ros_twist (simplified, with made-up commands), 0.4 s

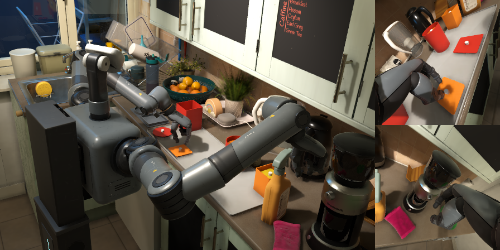R 400 -550 1216, 0 0 -100, 82 -57 0, 8, tips 17 29 123, 25 63 125, 6 44 75, -13 41 66. L 486 136 972, 0 -1 -100, -74 67 -1, 8, tips 17 -29 123, 25 -64 125, 6 -43 74, -13 -40 67. Base. Camera -445 -1088 1826, 55 70 -45, 80 -60 4

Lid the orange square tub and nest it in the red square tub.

right_twist: {linear: {x: 0.000, y: 0.000, z: 0.000}, angular: {x: 0.00, y: 0.00, z: 0.00}}
right_gripper: {position: 0.008}
right_thumb: {thumb_x: 0.000, thumb_y: 0.000, thumb_z: 0.000}
right_index: {index_x: 0.000, index_y: 0.000, index_z: 0.000}
right_middle: {middle_x: 0.000, middle_y: 0.000, middle_z: 0.000}
right_ring: {ring_x: 0.000, ring_y: 0.000, ring_z: 0.000}
left_twist: {linear: {x: -0.001, y: 0.005, z: -0.037}, angular: {x: 0.01, y: 0.00, z: 0.01}}
left_gripper: {position: 0.009}
left_thumb: {thumb_x: 0.000, thumb_y: 0.000, thumb_z: 0.000}
left_index: {index_x: 0.000, index_y: 0.000, index_z: 0.000}
left_middle: {middle_x: 0.000, middle_y: 0.000, middle_z: 0.000}
left_ring: {ring_x: 0.000, ring_y: 0.000, ring_z: 0.000}
cmd_vel: {linear: {x: 0.000, y: 0.000}, angular: {z: 0.000}}
